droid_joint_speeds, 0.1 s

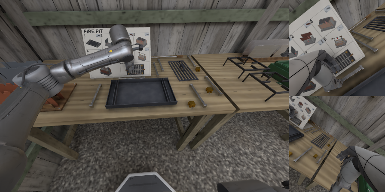R joints -10 87 59 121 97 -100 28, 402 -542 265, 0 0 -100, 100 0 0, 104, tips 9 -10 133, 25 112 135, 7 113 135, -11 113 131. L joints 76 36 -59 100 53 -91 73, 710 38 67, -8 -3 -100, -100 2 8, 28, tips 15 -28 134, 25 -72 135, 6 -73 135, -11 -74 131. Torso joints 583. Base. Camera 135 -8 423, 69 -5 -72, -7 -100 0

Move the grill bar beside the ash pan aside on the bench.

[0.00, 0.00, 0.00, 0.00, 0.00, 0.00, 0.00, 0.00, 0.000, 0.000, 0.000, 0.000, 0.000, 0.000, 0.000, 0.000, 0.000, 0.000, 0.000, 0.000, -0.08, -0.02, -0.04, 0.01, -0.08, 0.05, 0.02, 0.75, 0.002, -0.019, -0.004, 0.000, 0.013, -0.002, 0.000, 0.000, 0.000, 0.000, 0.000, 0.000, 0.000, 0.000, 0.000, 0.00]
